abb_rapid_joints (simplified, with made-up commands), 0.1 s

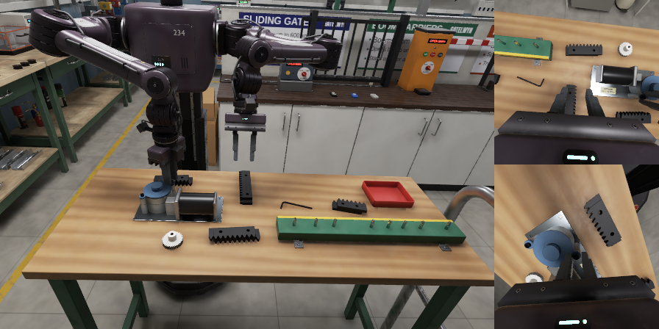R joints 99 4 -111 89 -70 9 110, 444 37 81, 0 0 -100, -90 43 0, 19. L joints 83 69 -79 129 -84 -18 -32, 449 251 167, 38 0 -93, 0 -100 1, 35. Torso joints 778. Base. Camera 1147 228 587, -84 4 -54, 2 100 5
T_ROB_R: MoveAbsJ [99.0,4.3,-110.7,89.1,-69.8,8.9,110.5], v10, fine, tool0;
T_ROB_R: g_MoveTo 18.7;
T_ROB_L: MoveAbsJ [83.3,68.8,-78.6,128.8,-83.7,-17.8,-31.9], v10, fine, tool0;
T_ROB_L: g_MoveTo 34.7;
Set_torso [777.7];
Set_base [0.0,0.0,0.0];

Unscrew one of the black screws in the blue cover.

T_ROB_R: MoveAbsJ [97.8,4.3,-109.7,88.5,-71.0,8.0,136.8], v50, fine, tool0;
T_ROB_R: g_MoveTo 0.0;
T_ROB_L: MoveAbsJ [83.0,68.8,-78.7,128.7,-83.5,-18.1,-32.0], v20, fine, tool0;
Set_torso [779.7];
Set_base [-0.1,0.1,0.0];
